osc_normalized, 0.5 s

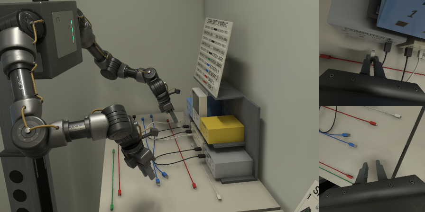R 478 -291 916, 28 31 -91, 73 -68 0, 23. L 526 415 861, 41 9 -91, 21 -98 0, 11. Base. Camera 650 -1346 1486, -11 95 -29, 99 10 -5

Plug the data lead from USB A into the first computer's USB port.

[0.000, 0.000, 0.000, 0.000, 0.000, 0.000, 0.58, 0.138, 0.036, -0.062, -0.006, 0.005, 0.006, 1.00, 0.000, 0.000, 0.000]
